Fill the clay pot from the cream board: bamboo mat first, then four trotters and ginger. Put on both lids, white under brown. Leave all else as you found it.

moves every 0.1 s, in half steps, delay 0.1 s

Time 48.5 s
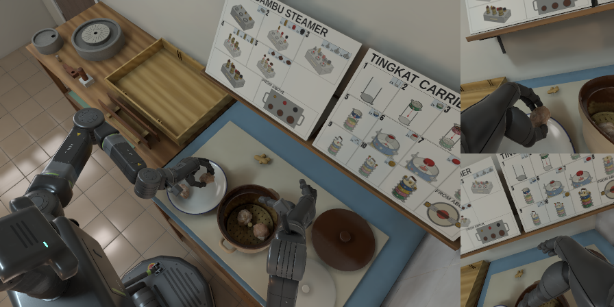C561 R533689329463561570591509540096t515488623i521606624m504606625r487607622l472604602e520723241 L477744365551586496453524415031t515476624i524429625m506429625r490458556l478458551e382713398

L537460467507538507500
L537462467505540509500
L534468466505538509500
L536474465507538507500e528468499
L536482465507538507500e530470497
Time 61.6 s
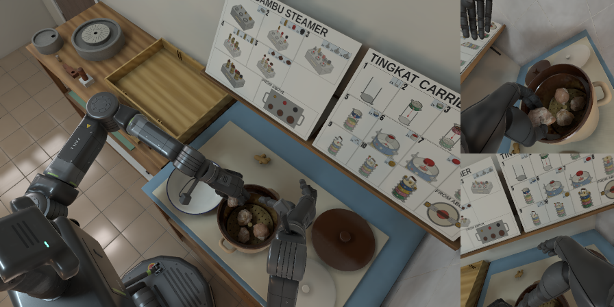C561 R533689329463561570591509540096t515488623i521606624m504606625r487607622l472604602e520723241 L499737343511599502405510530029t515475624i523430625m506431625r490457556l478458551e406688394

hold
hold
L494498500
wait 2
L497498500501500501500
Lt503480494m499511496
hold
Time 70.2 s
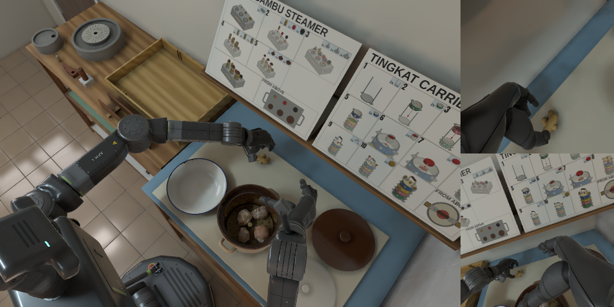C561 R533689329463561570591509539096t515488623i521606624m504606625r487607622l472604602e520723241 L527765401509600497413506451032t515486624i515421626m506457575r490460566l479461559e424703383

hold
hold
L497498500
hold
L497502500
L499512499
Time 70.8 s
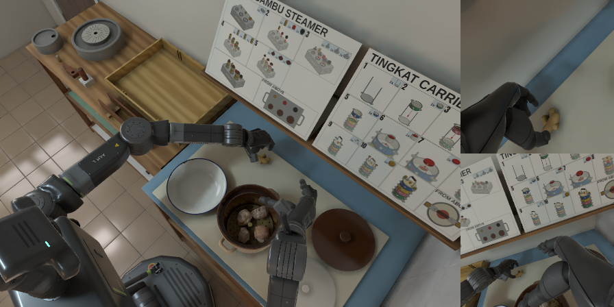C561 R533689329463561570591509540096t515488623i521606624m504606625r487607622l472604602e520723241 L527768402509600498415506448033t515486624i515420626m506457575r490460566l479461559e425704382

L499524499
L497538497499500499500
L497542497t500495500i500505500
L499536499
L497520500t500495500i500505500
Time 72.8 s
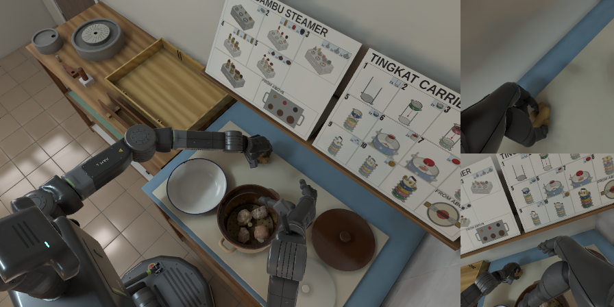C561 R533689329463561570591509540096t515488623i521606624m504606625r487607622l472604602e520723241 L527778401509600497415506448016t515476624i515434625m507457565r490459558l479459552e426711380

L492444488
L486426472m500498499r499499499e479452524
L478416455e473442527
L475416439
L472418433500500500500
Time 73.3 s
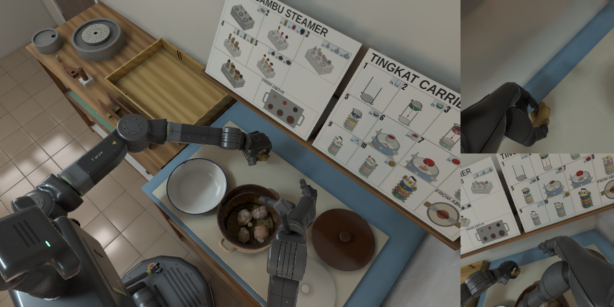C561 R533689329463561570591509540096t515488623i521606624m504606625r487607622l472604602e520723241 L525764397510600497415507448017t515476624i515433625m507455563r490458556l478458551e422701385

L471420426
L470424425500502500500
L470428419e490454504
L470434416500500500500e496454498
L471446408e505462493
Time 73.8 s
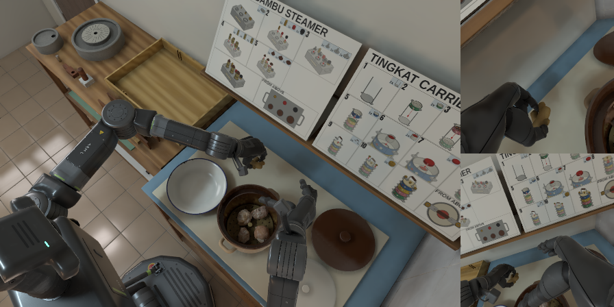C561 R533689329463561570591509540096t515488623i521606624m504606625r487607622l472604602e520723241 L518745378510599498415508448017t515476624i515433625m507455563r490458556l478458551e416690389

L473462401e515468487
L475480401501498504500e524478481
L483500413e532490476
L491514427500498506500
L494520452500498506500
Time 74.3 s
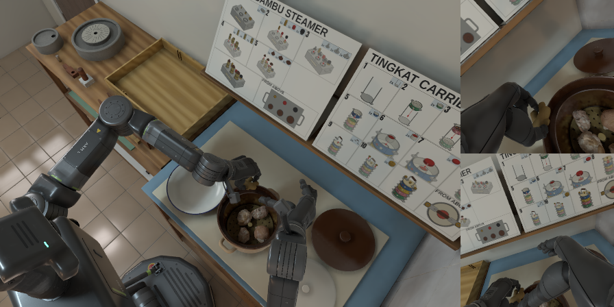C561 R533689329463561570591509540096t515488623i521606624m504606625r487607622l472604602e520723241 L512737355510600499416507447017t515476624i515433625m507455563r490458556l478458551e420682385

L496514474
L496506490
hold
hold
hold
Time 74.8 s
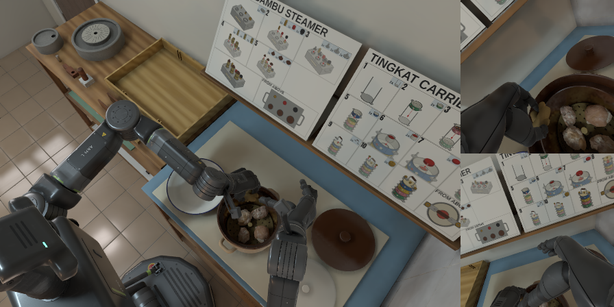C561 R533689329463561570591509540096t515488623i521606624m504606625r487607622l472604602e520723241 L512740348507600499416505446017t515476624i515433625m507455563r490458556l478458551e424683382

L498504491500498500500
L499516484501498501500
L502532469501496504500
L504546456500496506500
L504556448501494507500
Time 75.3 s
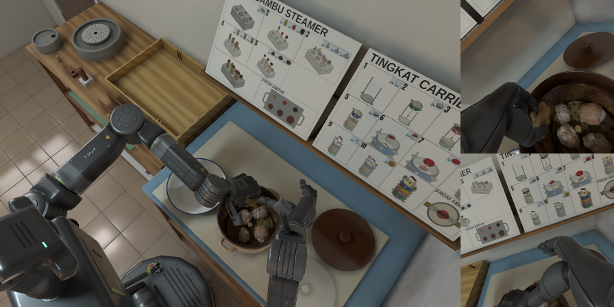C561 R533689329463561570591509540096t515488623i521606624m504606625r487607622l472604602e520723241 L512745343505600499417504444017t515476624i515433625m507455563r490458556l478458551e427685380

L503562449501494507500e543528461
L502562460501496504500
L501562475500498503500
L499552490
L497540497
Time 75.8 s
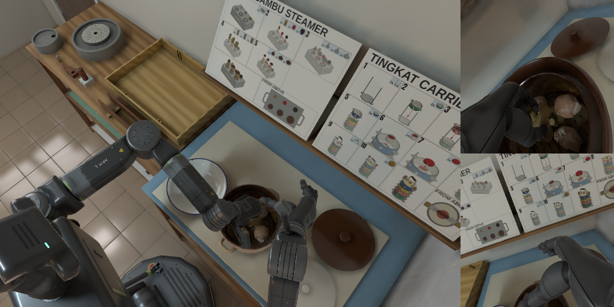C561 R533689329463561570591509540096t515488623i521606624m504606625r487607622l472604602e520723241 L513762333500600500419500441017t515476624i515433625m507455563r490458556l478458551e436693372

L496524501
L499512501r500499500
L497506500t501493498i501506498m500501503r500500501l500501501
L497502500t500499500i500498500m500502507r500501503l501501503
Lt500504500i500493500m500500508r500502508l501502507
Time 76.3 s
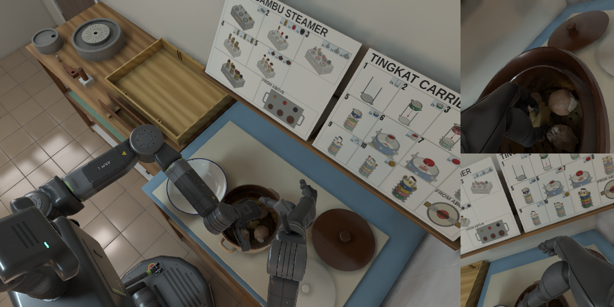C561 R533689329463561570591509540096t515488623i521606624m504606625r487607622l472604602e520723241 L513767333500600500419500441016t515476624i515433625m507455564r490458557l478459552e436698371

Lt500505500i500493500m500502505r500501505l500501505
Lt500506500i500494500m500500502
L497498500i500498500m500500504r500500502l500500502
hold
Lt500500501r500500502
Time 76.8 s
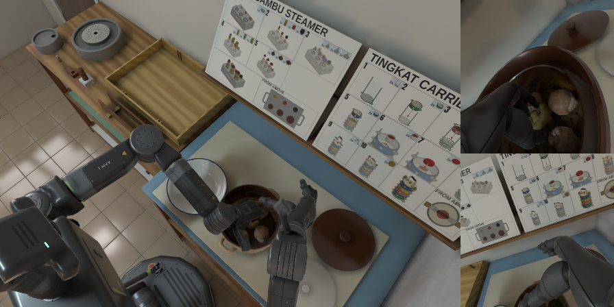C561 R533689329463561570591509540096t515488623i521606624m504606625r487607622l472604602e520723241 L513767333500600500419500441025t515481624i515425625m507456573r490460564l478461558e436698371

Lr500500502l501500501
Rm500499500
Ri498500500m500485500r500492501l500499501
Ri496500500m500453485r500462496l502480507
Ri495500500m501446465r502438471l505448498 Lt500500499
Rm502460454r502448450l507438471
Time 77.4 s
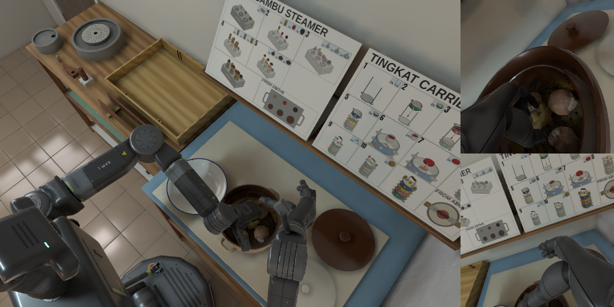C561 R533689329463561570591509540092t515488623i519606624m504584623r487591623l472598605e520723241 L513767333500600500419500441025t515481625i515425625m507456574r490460566l479461559e436698371

Ri498500500m502484466r503476452l505461452
Rl502488465
Rm501499495l500501484
hold
R497502497500502500500t500505501i500495501r500500499l500501497 L497490500
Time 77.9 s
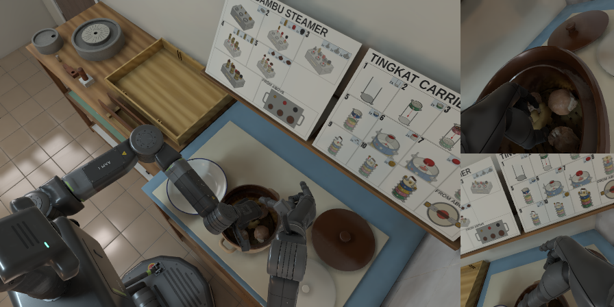C561 R533689329463561570591509540072t515488623i515605624m506544575r490540567l479538563e520723241 L513767333500600500419500441025t515481624i515425625m507456574r490460566l479461559e436698371

R500512492499506499500t500511502i500489502 L497478500
R505530479496512498500t500512501i500488501 L496458504501500499500e495472507
R509552465494520500500t500512500i500487500 L490436509502500496500e489458512
R514570453493526498500t500510500i500489500 L482424522502500493500e475454526
R517582444492532497500t500511500i500488500 L471420534502502487500e458454538
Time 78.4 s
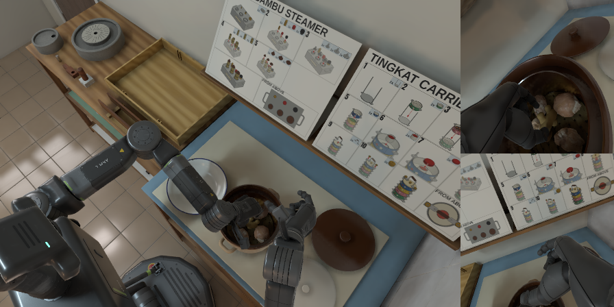C561 R535696325469563572594510532051t515501625i515591625m507544575r490540566l478539560e519727236 L513760334501600500419501442025t515481624i515426625m507456575r490460566l479461559e435693373

R519588443492534497500t500512500i500488500 L461424546504504483500
R520592442490536498500t500510500i500489500 L453424556504504480500
R520592442490536498500t500509500i500495500 L444432567504504478500
R520590442490536498500t500501500i500496500m500500499 L438436575506504473500
R520592442490534498500t501515497i502482496m500500497r500500498l501500498 L428448581507506472500e376488563
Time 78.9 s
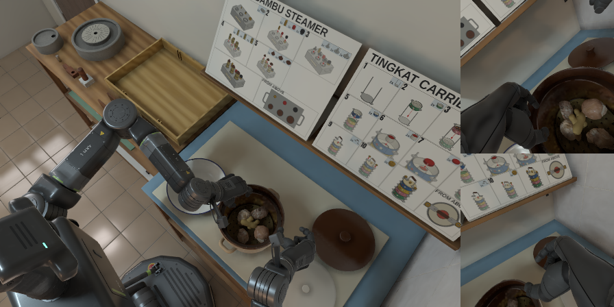C561 R541719310493568573600509501026t515517625i515574626m507544575r490540566l478539560e511739218 L503740346517599503419516444025t515481624i515426625m507456575r490460566l479461559e419683386

R520590442489534497500t500502500i500499500m499500500r499500500l501500500 L424460582507506472500
R520592442489536497500t500511498i500492498m499500500r500500499l500500499 L420472588506506473500
R521590443490536498500t499496501i498509502m500500501r500500501l500500501 L419482589506506473500
R521592443490536498500i499506501e461524463 L417488591507506472500e338534520
R521592443492536497500e463522468 L418490588507506472500e336534500
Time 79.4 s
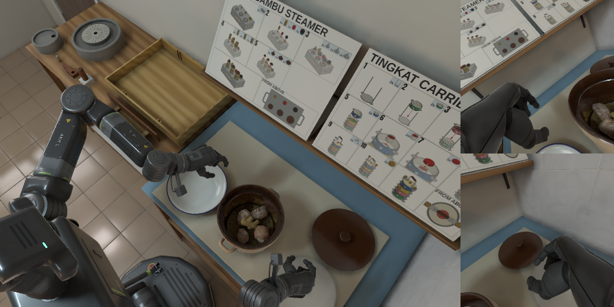C561 R548743294516574565595506470013t515527623i516565624m506544574r490540565l479539559e500747204 L485730369541591507423539450025t515481624i515426625m507456575r490460566l479461559e383686400

R521588446492534497500 L422490584506504473500e342536486
R520580450492530497500 L428492578505504476500e361530474
R515562460493524498500 L441494564504504480500
R510544472494518500500 L462498542502502487500
R508522485497510500500 L480498523502502493500
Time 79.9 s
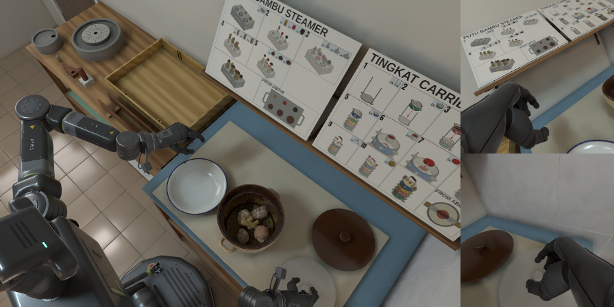C561 R554765281534577553583501445021t515522624i515572626m506544574r490540566l479539560e492753198 L467728389560579510431558456025t515481624i515426625m507456575r490460566l479461559e346694396

hold
R501502499 L500498503
hold
hold
hold
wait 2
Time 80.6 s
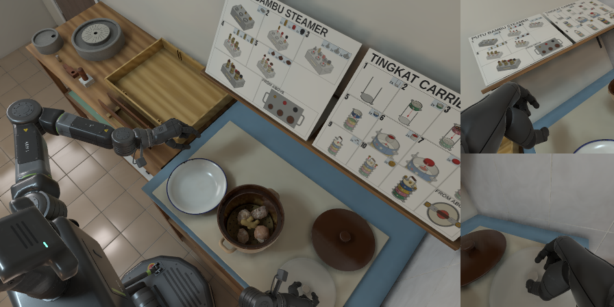C561 R555768279537578551581500441021t515522624i515572626m506544574r490540566l479539560e491754198 L465728392563577510433560457025t515481624i515426625m507456575r490460566l479461559e342695394

L503500500
hold
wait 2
R500508500
R501518501 L501498499
R503532503
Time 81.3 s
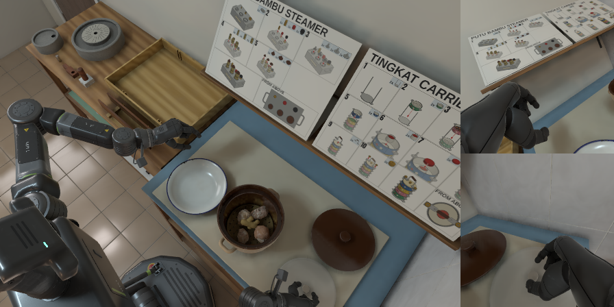C561 R555768279537578551581500441021t515522624i515572626m506544574r490540566l479539560e491754198 L465728392563577510433560457025t515481624i515426625m507456575r490460566l479461559e342695395

R505540506500502500500t500504500i500497500
R504536504t500506500i500495500
R504522504i500495500
R501510501t500505500i500494500
Rt500505499i500495499l500500499
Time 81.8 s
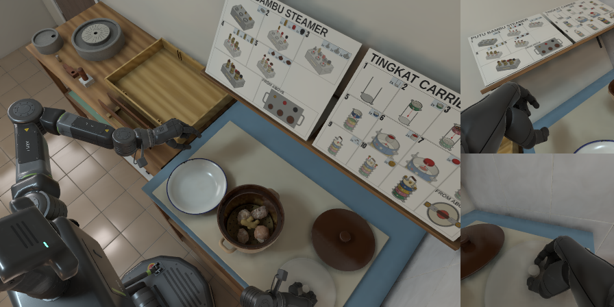C561 R556776280537578550580500441014t515527624i515568626m506544574r490540566l479539560e488756200 L465728392563577510433560457025t515481624i515426625m507456575r490460566l479461559e342695395

Rt501516495i502484495m500500498r500501498l500500498
Rt502523492i504477491m500500497r500500497l501500497
R500498500t501514496i502485495m500500497r500500497
R500498500t501514496m500500497r500500497l501501497
Rm500500497r500500497
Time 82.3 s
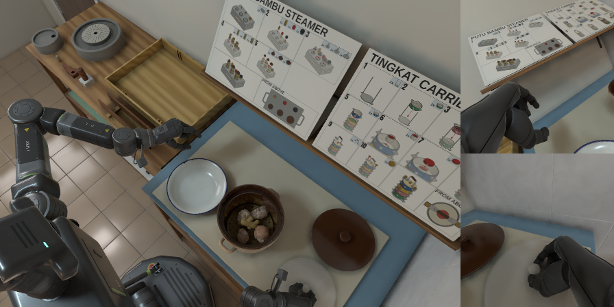C561 R556777280537578550580500441008t515531624i516564625m506544571r490540563l479539557e488757200 L465728392563577510433560457025t515481624i515426625m507456575r490460566l479461559e342695395

Rm500500497r500500497l500500498
Rm500500497r500500497l500500498
hold
Rm500500497r500501497l500501498
R500492500e506492497
R500482500m500500497l500501498
